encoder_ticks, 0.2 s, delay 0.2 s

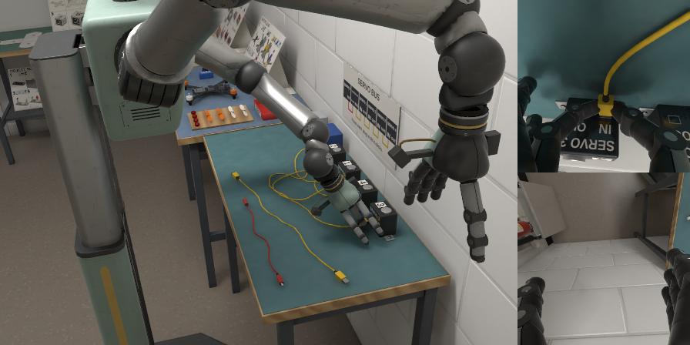R joints -20 132 -5 83 -65 43 9, 457 -614 433, 0 0 -100, 0 100 0, 126, tips 0 -75 145, 23 74 147, 0 74 147, -23 74 147. L joints 53 8 -91 74 -39 -56 35, 574 -61 33, 52 -6 -85, 5 100 -3, 10, tips 0 17 144, 23 -77 145, 0 -11 146, -23 -77 146. Torso joints 871. Base. Camera 72 -1166 888, 17 85 -50, 97 -23 -6
1819,3552,1996,2987,1311,2533,2146,126,0,-75,145,23,74,147,0,74,147,-23,74,147,2651,2138,1015,2890,1599,1414,2447,10,0,17,144,23,-77,145,0,-11,146,-23,-77,146,871,0,0,2048

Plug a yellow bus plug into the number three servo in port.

1812,3554,1999,2982,1313,2535,2147,126,0,-75,145,23,74,147,0,74,147,-23,74,147,2660,2126,1018,2850,1609,1441,2427,0,0,-8,132,23,-77,145,0,24,124,-23,-77,145,871,0,0,2048
